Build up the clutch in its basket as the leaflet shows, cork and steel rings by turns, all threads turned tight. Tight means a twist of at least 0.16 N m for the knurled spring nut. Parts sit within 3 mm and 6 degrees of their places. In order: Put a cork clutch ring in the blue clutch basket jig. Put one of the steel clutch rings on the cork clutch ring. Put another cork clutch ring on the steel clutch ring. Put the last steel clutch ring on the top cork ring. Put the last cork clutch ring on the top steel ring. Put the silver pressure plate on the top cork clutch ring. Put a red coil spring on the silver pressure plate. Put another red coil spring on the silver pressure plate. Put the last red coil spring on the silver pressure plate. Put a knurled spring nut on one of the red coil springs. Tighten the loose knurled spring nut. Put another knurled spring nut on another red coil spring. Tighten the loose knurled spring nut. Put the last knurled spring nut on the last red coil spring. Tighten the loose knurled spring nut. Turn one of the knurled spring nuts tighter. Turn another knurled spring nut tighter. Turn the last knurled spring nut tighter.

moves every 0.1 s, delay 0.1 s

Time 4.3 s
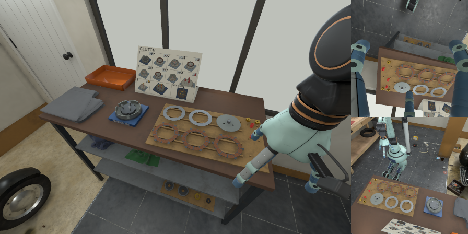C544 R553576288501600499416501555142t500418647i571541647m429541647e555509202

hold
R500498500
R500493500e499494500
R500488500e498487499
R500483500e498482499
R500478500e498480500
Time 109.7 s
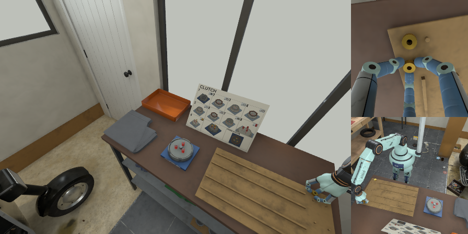C544 R669688313500600500407500464020t500481647i516509647m484509647e616575266

Rt500506497i491495495m509495495
Rt500513494i483490490m517490490
Rt500517492i479488487m521488487
hold
hold
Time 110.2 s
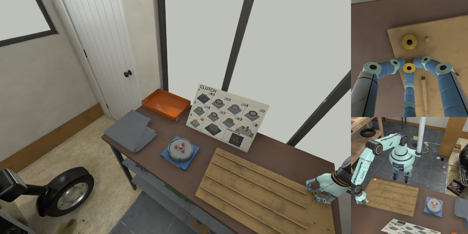C544 R669688313500600500407500464017t500483646i514508646m486508646e616575266

R500493500
R500484500
R498473501500499500500
R492466503500498500500
R475469509500494500500
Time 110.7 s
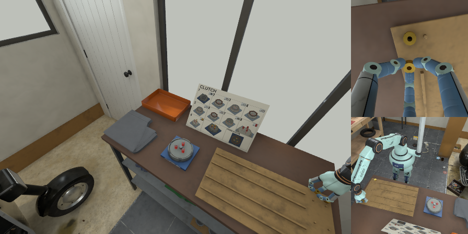C544 R668680313500600500407500463016t500483646i514508646m486508646e614567264

R457478515500490501500
R447487519500487501500
R444492520499486500500
R442494521499486500500
R443494521500486501500
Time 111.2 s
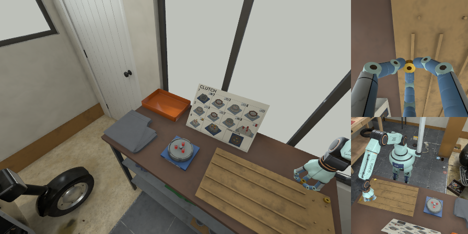C544 R642670322501600500417500444016t500483646i514507646m486508646e598553269

R442495521500486501500
R442495520500486501500
R443495520500486501500i479490488m519487488
R443496520500486500500
R441496521500486500500
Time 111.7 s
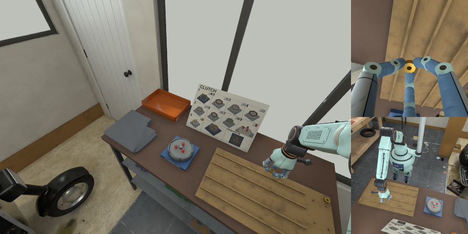C544 R610667333500600500435500424016t500483646i514508646m486508646e581547274

R441496521500486501500
R441497521500486501500
R442498521500486501500
R442499521500486501500
R443499520500486501500
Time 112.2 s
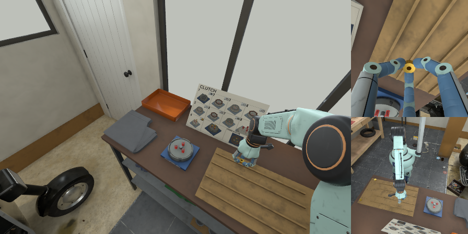C544 R578666345500600500458500409016t500483646i513508646m486507646e565548280

R443499520500486501500
R443499520501486500500
R442499521501486500500
R441500521500486501500
R443501520500486501500t500516492i481489488
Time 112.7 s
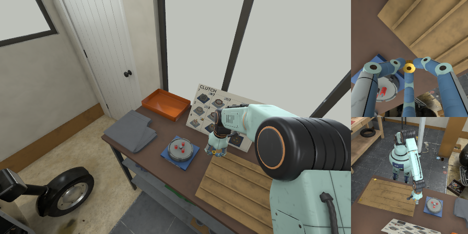C544 R545665356501600500485500401016t500483646i513508646m486507646e548555285

R443501520501486501500
R443501520501488501500
R445502520500490500500
R452503517500494500500
R460504514501497501500
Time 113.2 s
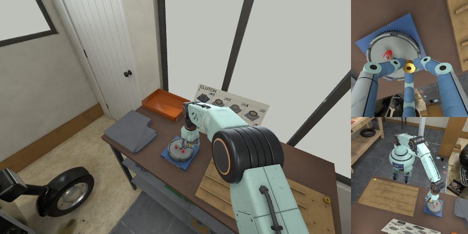C544 R514666367501600499507499400016t500483646i514508646m486507646e532570290

R472503510
R482502506
R492501503500500500500
R498501501
hold
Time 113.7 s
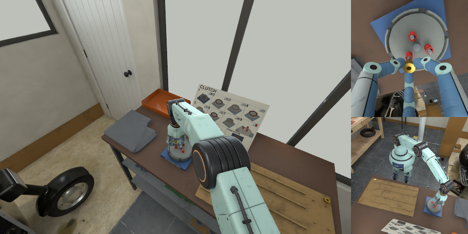C544 R503667370500600500509500400016t500483646i514508646m486507646e527577292

Ri481489488m520489488
hold
R501504501
R501508501
R500508501
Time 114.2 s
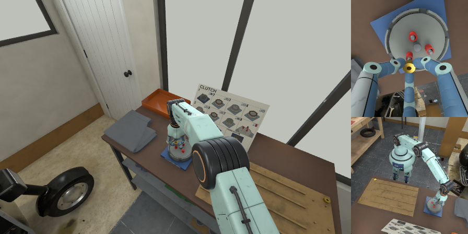C544 R503669371500600500509500400016t500483646i514508646m486508646e527579292

R500506500
R500505499
R500504500
hold
hold
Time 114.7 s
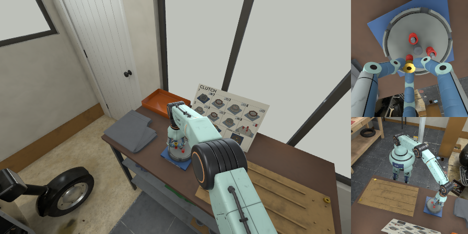C544 R503671371500600500509500400016t500483646i514508646m486508646e527580292

R500501500500525500500t500515492i482489489m518488488
R500501500500550500500t500513493i484490490m516489490
R500501500500557500500t500512494i485492491m515490491
R500501500500558501500t500511495i486493492m513490492
R500501500500560501500i486493493
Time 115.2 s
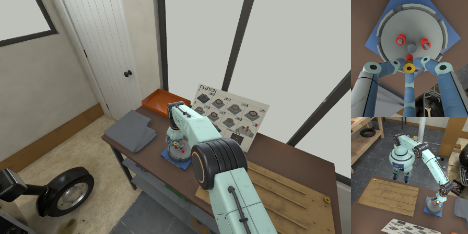C544 R503672371500600501442501418017t500483646i514507646m486508646e527579292

R501501500499560500500t500510495i487494493m512491493
R501501500499558500500
R500501500500558500500m512491493
R500501500500558500500
R500501500499558501500t500509496i488493494
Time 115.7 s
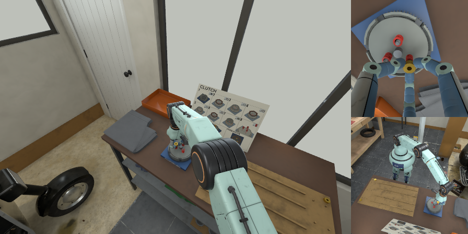C544 R503672371501600501402501518017t500483646i514508646m486508646e526580292

R500501500499558501500
R501501500500559500500i488494494m511491493
R500501500500559500500
R500501500500559501500
R500501500500558501500
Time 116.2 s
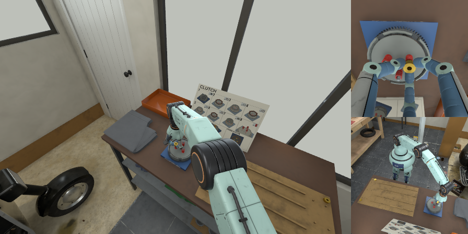C544 R503672371501600500473500596017t500483646i514508646m486508646e527580292

R500501500499558500500
R500501500499558500500
R500501500500559500500
R500501500500558501500
R500501500500559501500
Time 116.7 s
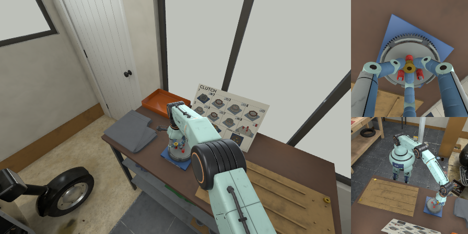C544 R503672371501600500575500566017t500483646i514508646m486508646e527580293

R500501500500559500500
R500501500500558500500
R500501500500559500500
R500501500499560500500
R500501500499560500500
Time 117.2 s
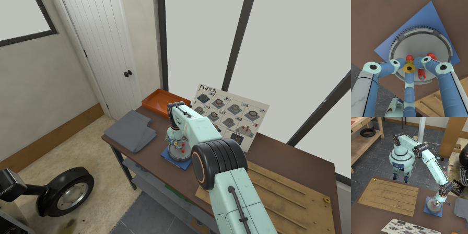C544 R503672371500600500592500460017t500483646i515508646m486508646e527580293

R500501500500554500500t500507497i491496496m508494496
R500501500500534500500t500502499i497499499m503498499
R500501500500511500500t500499500i501501500m499500500
Rt500497500i503502500m497501500
Rt500496500i503502500m496502500
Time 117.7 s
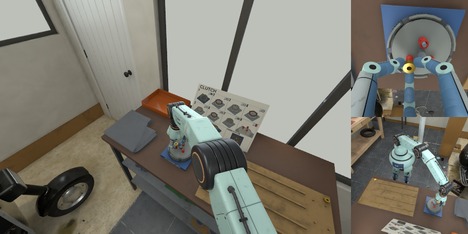C544 R503672371500600500550500413020t500481646i516508646m485509646e527580292

hold
Ri503502500
Rm498501500
R500499501500496500500t500499500m498501500
R500498501500475500500
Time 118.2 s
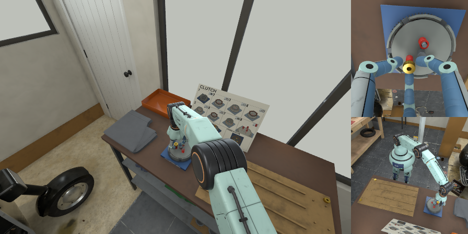C544 R503672371500600500551500414028t500478646i520511646m481511646e527580292

R500497500500453500500
R500497500500443500500
R500499500500442500500
R500500500501442500500
R500500500501441500500
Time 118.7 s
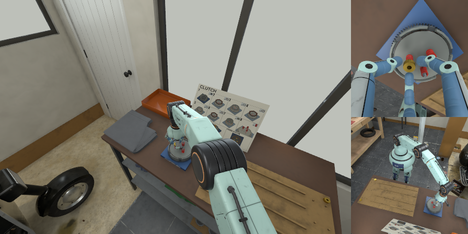C544 R503671371500600500599500489030t500477646i520511646m480511646e527580292

R500500500500442500500
R500500500500440500500
R500500500500440500500
R500500500500442500500
R500501499500441500500
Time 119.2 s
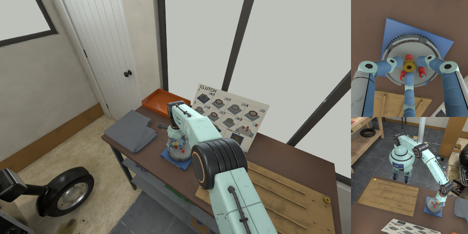C544 R503671371500600500553500585030t500477646i520511646m480511646e527580292

R500500500501442500500
R500499500501441500500
R500500500500442499500
R500501500500440499500
R500501500500441500500
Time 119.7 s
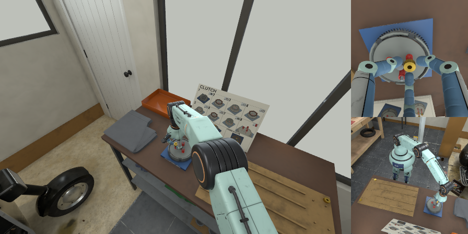C544 R503671371501600500447500585030t500477646i520511646m480511646e527580292

R500500500500440500500
R500500500501441500500
R500500500501442500500
R500499500500441499500
R500500500500441499500
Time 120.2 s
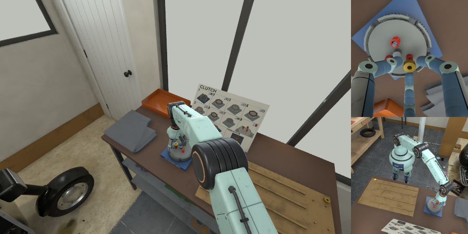C544 R503671371500600500401500489030t500477646i520511646m480511646e527580292

R500500500500441500500
R500500500501441500500
R500500500501442500500m501500500
R500502500500441500500t500503499i496498498m505498498
R500504500500446500500t500503500i497498500m504498500
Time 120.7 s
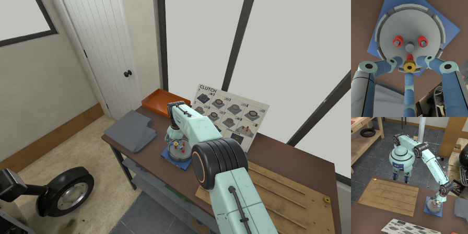C544 R503671371500600500468500405030t500477646i520511646m480511646e527580292

R500503500501467500500t500503501i497499501
R500500500501489500500t500503501i498499501m502499501
Rt500504501i497498501m503498501
Rt500505500i496498500m504498500
Rt500501500i498499500m501500500
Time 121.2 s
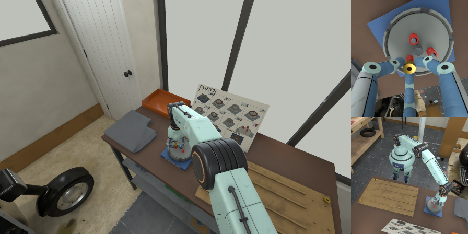C544 R503672371500600500509500400020t500482647i516509647m484509647e527580292

Rt500504498i495497497m505497497
Rt500508496i490494494m510494494
Rt500511494i487492492m514492492
hold
Rt500510495
Ri488493494
hold
R500500500500504500500
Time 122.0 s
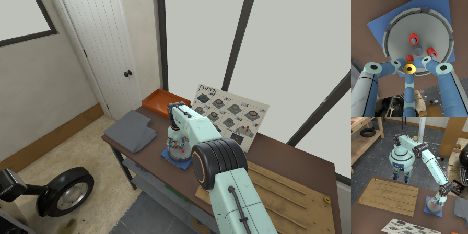C544 R503672371500600500508500400017t500484646i514509646m485508646e527580292

R500500500499524500500
R500500500499547500500
R501500500500557500500
R501500500500558500500
R500500500499558500500
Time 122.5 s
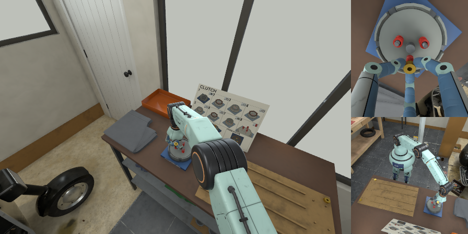C544 R503672371500600500432500426017t500484646i515508646m486509646e527580292

R500500500499558500500
R500500500500559500500i487494493m511491494
R500500499500558500500
R500500500500560501500
R500500500499559501500
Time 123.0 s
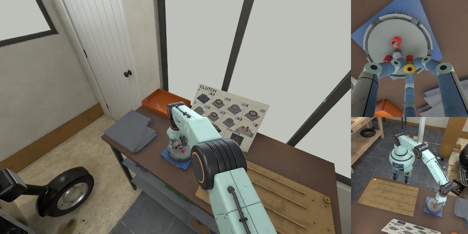C544 R503672371500600500404500529017t500484646i515508646m486509646e527580292

R500500500499558500500
R500500500500558500500
R500500500500559500500
R500500500499559501500
R500500500499558501500
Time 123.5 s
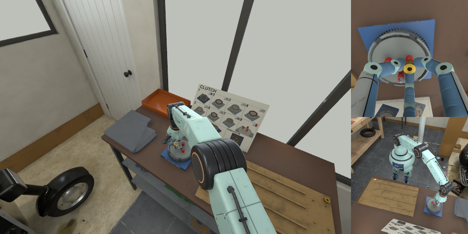C544 R503672371500600500484500599017t500484646i515508646m486509646e527581292

R500500500500559500500
R500500500500559500500
R500500500500560500500
R500500500499560500500
R500500500499558501500
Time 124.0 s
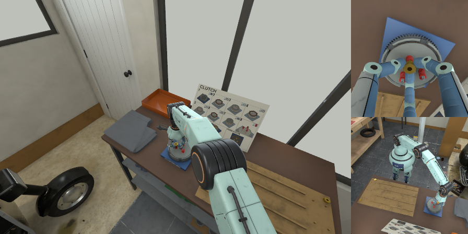C544 R503672371500600500583500556017t500484646i515508646m486509646e527581293

R501500500500557500500
R501500500500558500500
R500500500500558500500i487495494
R500500500500558500500
R500500500500559500500
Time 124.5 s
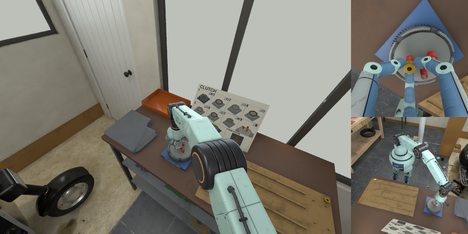C544 R503672371500600500587500450017t500483646i515508646m486508646e527580292

R500500500499554500500t500507497i490496495m509493495
R500500500499533500500t500502499i497499499m503498499
R501500500500512500500t500499500i501500500m499501500
Rt500497500i503502500m497502500
R500500500t500496500i504503500m496502500
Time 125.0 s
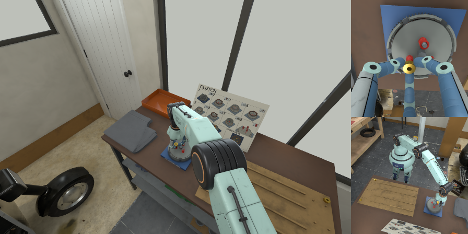C544 R503672371500600500550500413021t500481646i516509646m484510647e527580293

hold
Rt500498500m497501500
Rt500498500m498501500
R500500500500496500500i501501500
R500498500500475500500
